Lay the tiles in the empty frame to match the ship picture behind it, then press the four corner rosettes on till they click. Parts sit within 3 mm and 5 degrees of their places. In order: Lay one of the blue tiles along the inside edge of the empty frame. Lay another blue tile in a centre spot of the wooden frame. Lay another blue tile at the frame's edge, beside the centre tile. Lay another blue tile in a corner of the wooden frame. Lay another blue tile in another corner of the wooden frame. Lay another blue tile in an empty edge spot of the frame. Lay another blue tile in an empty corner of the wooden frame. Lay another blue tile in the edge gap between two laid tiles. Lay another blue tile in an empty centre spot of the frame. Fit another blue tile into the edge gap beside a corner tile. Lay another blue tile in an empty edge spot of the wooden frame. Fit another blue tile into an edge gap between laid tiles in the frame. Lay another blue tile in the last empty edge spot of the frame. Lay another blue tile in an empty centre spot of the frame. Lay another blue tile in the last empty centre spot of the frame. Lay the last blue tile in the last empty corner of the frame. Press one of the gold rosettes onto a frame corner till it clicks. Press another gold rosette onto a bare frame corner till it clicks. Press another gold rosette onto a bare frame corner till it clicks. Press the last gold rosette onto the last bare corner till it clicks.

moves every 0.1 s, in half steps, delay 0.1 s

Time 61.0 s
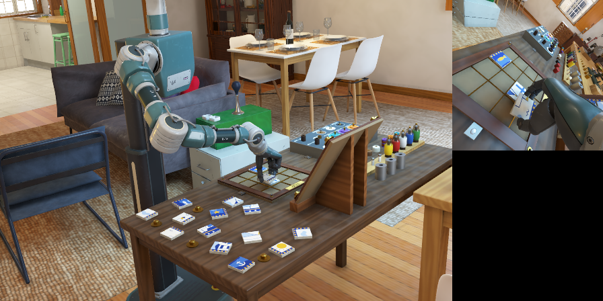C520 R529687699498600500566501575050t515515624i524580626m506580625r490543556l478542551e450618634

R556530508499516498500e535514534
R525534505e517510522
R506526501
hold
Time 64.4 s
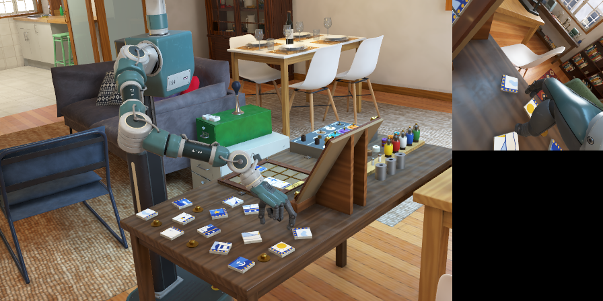C520 R525687605499600500589501454070t515504624i524589626m507589625r490540566l479539560e425612621

R509518446497550499500
R506526467498532501500
R503520486498516501500
hold
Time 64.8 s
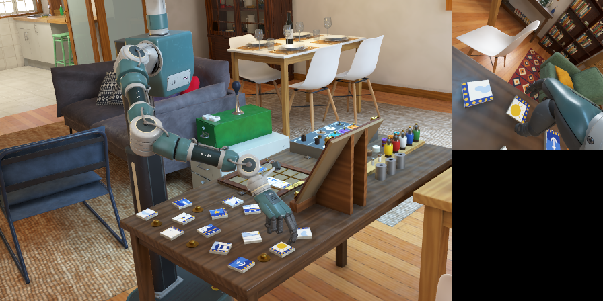C520 R527690592499600501567501426070t515504624i524589626m507589625r490540566l479539560e432616624

hold
hold
hold
R501522502500496500500t500503500i500499500m500497500e512502504
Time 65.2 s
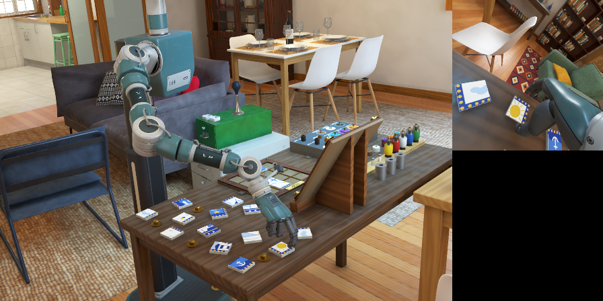C520 R527691591499600500565501424070t515504624i524589626m507589625r490540566l479539560e433616625

R503542501500494500500t500509500i500493500m500492500
R501544502t500511500i500490500m500489500
R501526504t500505500i500490500m500495500
R498510504t500503500i500496500m500496500
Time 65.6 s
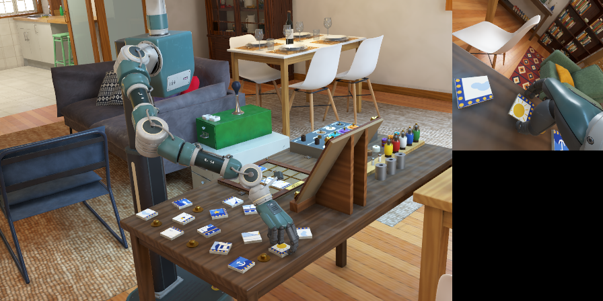C520 R527698591499600500567501426057t515511624i524584626m507582625r490540566l479539560e435618627

Ri500500499m500499500
Rt501508499i499498499m500496499r500500498l500500498
Rt501514499i499495500m500494499r500500497l501500497
Rt501514499i499494500m500493499
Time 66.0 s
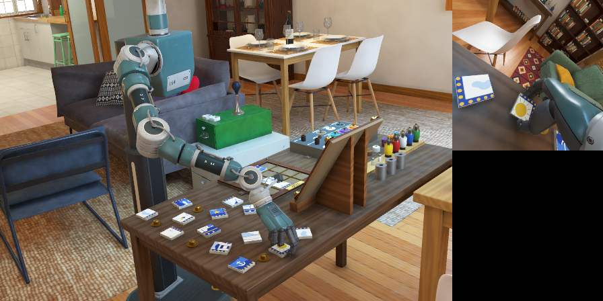C520 R527699591499600500567500426052t515513624i524581625m507580625r490540565l478539559e435618627

Rt501515499i500493500m500492499r500500497l501501497
Rt500515498i500492499m499491498r500500497
Rl500500498
Rr500500497l500500498
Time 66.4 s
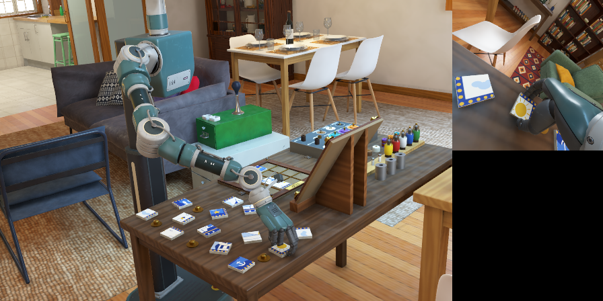C520 R527699591499600500567501426050t515514625i524579625m506579625r490540561l479540555e435618627

R498492504
R498470504m500492499r500501497l500501498
R498448518500490500500
R494432545500472500500
R491444576500454500500r499501499l500501498
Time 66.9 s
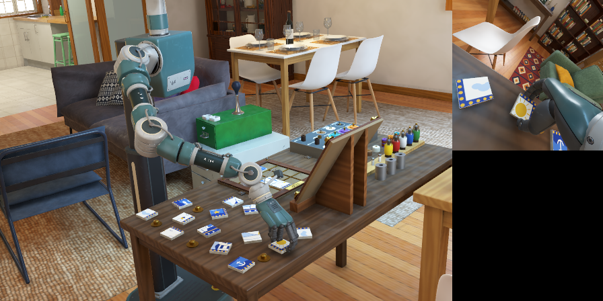C520 R527694592499600500568501427050t515514624i524579625m506579625r490541558l479540553e433617625

R487468598500440500500e456474477
R486490611500432500500
R487498613500428500500r500501499
R487500613500428500500
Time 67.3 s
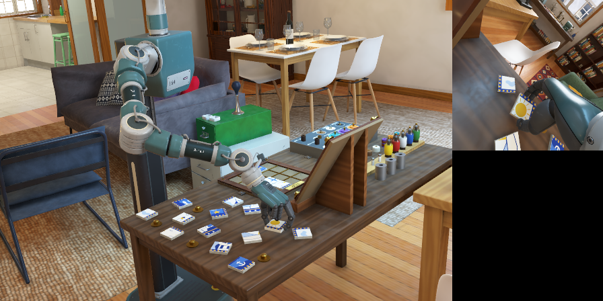C520 R525687612499600499593500463050t515514624i524579625m506579626r490542557l478541551e423611620

R487500613500430500500
R489500616501430502500
R493500618503430501500
R499500624503434501500
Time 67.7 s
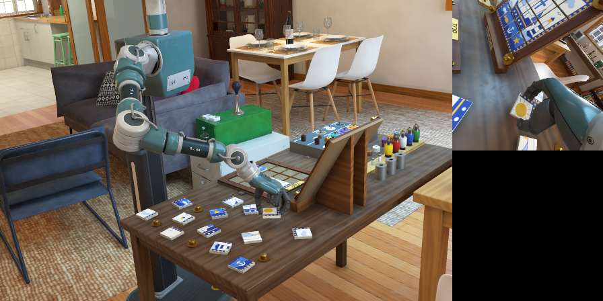C520 R522687631499600499600501504050t515514624i524579625m506579626r490542556l478541551e422609619

R507500628500438500500e543500507
R517500633500444500500e561506515
R527500634500450500500e571512522
R536500632501458502500e578518534
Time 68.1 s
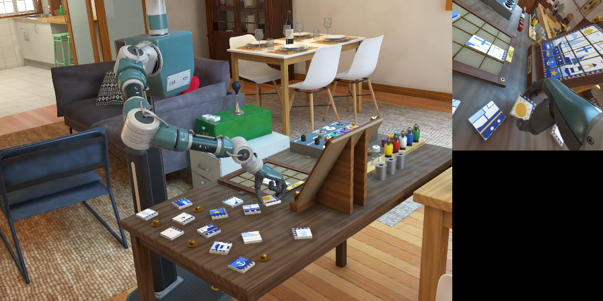C520 R523687656499600499589501546050t515514624i524579625m506579626r490542556l478541551e430609620

R547498630500464500500e587520543
R557498628502474499500e591520552
R565500625500484500500
R570500622500490500500
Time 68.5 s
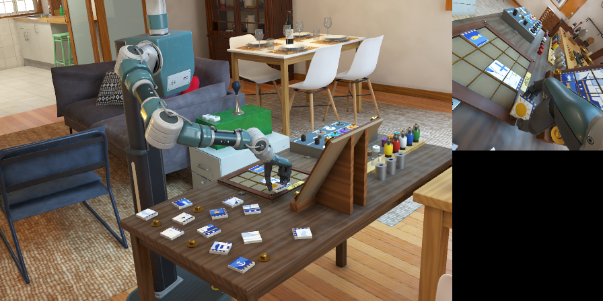C520 R532687681499600499574501567050t515514624i524579625m506579626r490542556l478541551e447613628

R573500619500494500500
R573500615500496500500
R569500610502496499500e582506589
R559508595
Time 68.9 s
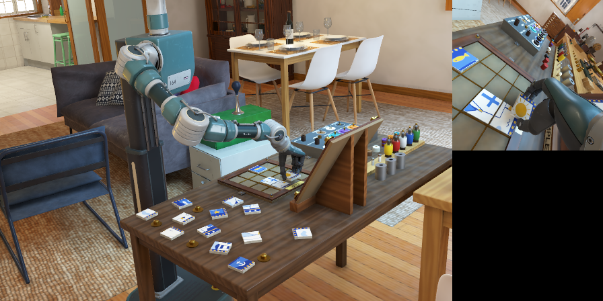C520 R547687705499600499570501571050t515514624i524579625m506579626r490542556l478541551e465616644

R548518574499498498500
R529528550499498498500
R514530524
R502524506
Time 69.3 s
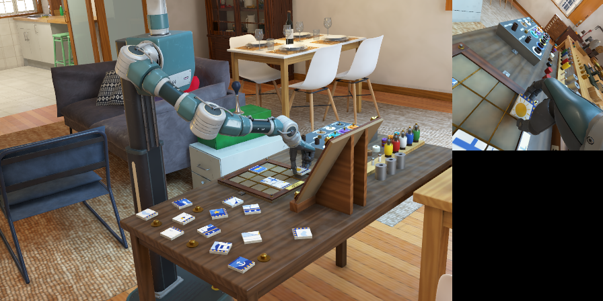C520 R557691720499600499569501573050t515514624i524579625m506579626r490542556l478541551e476618660

R497512499
hold
hold
hold
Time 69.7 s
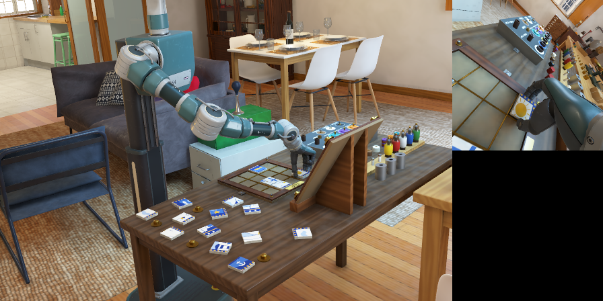C520 R557694721500600500568501573050t515514624i524579625m506579626r490542556l478541551e476620662

hold
hold
hold
R497498499
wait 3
R499500503t501512499i499495500m500493499
R499500503500502500500t500504500i500498500m500498500
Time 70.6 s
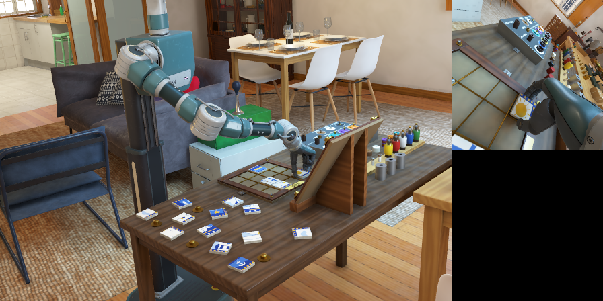C520 R557694721500600500568501573050t515514624i524579625m506579626r490542556l478541551e476620662

R499502503t500499500i500501500m500501500
Rt500499500i500501500m500501500
R498498501t500498500i500502500m500502500
R497492499t500498500i500503500m500503500
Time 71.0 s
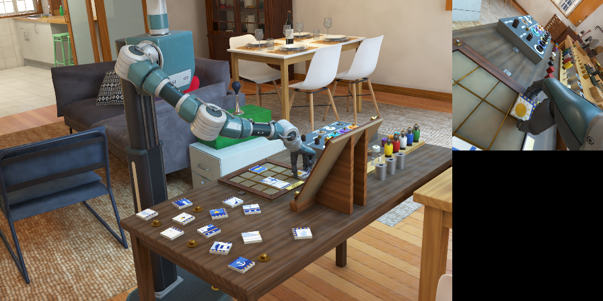C520 R558694721500600500569500572053t515512625i524581625m506580626r490542556l478541551e476620662

R493474493500502500500t500495500i500506500m500507500r500499501l500499501
R484458480500504500500t500493500i500507500m500508500r500497503l501498503
R462462444500510500500r500499506l500498505
R440478410500516500500i500503500r500499505e441484405
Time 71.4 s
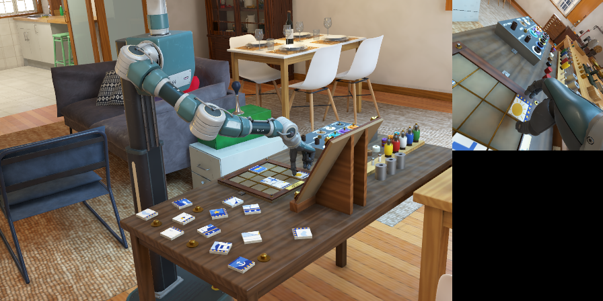C520 R556690719500600500570500571064t515508625i524586626m506586626r490541557l478540552e475618658

R427490388500522500500l500500502
R423494386500522500500r500500502l501501503
R421500387499522503500r500500502
R423502386499522503500r500500502
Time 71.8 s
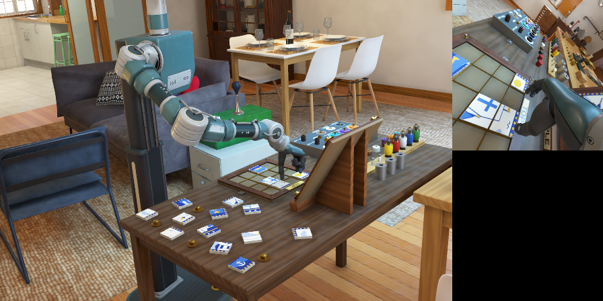C520 R543687699500600500579500561070t515504625i524589626m506589626r490540562l478539556e460616639

R426500386500522500500r500500502l500500502e402480433
R429500384500522500500r500500502
R434500381500524500500l500499501
R443500377498524501500
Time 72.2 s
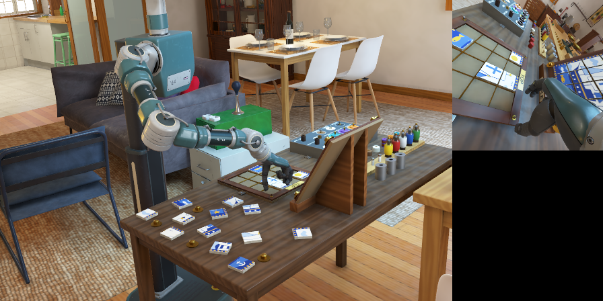C520 R528687675500600500587500549070t515504625i524589626m506589626r490540565l479540559e439613625

R456498373498526501500
R475498370498526501500
R504498370500528500500
R530500373500528500500e511482495
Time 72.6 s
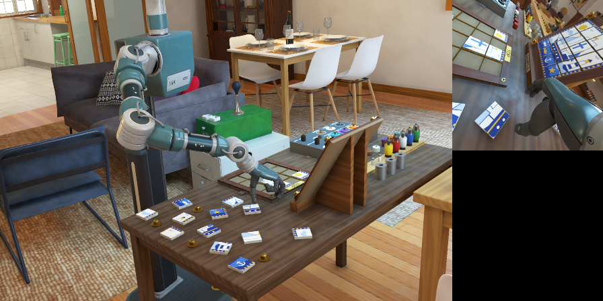C520 R519687650499600500595501532070t515504625i524589626m506589626r490540566l478539559e424608619

R564498387500526500500
R585500401498524501500
R594502417498522501500
R585508429498518501500
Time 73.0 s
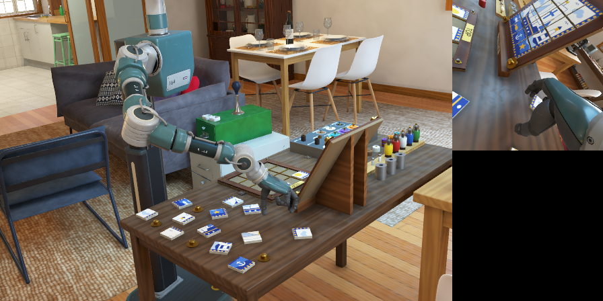C520 R530687626499600501599501515070t515504625i524589626m506589626r490540566l478539559e431606620

R564516448499514498500
R541524468499508498500
R518520488497504499500
hold
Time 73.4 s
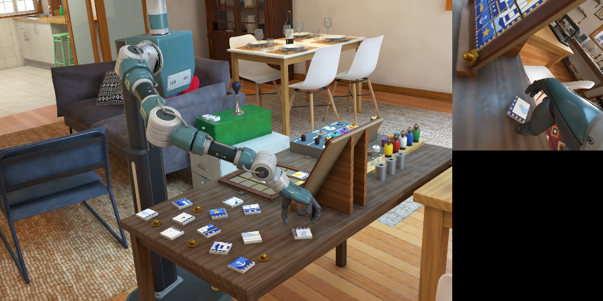C520 R544690614499600501600501505070t515504625i524589626m506589626r490540566l478539559e446610627

hold
hold
hold
hold
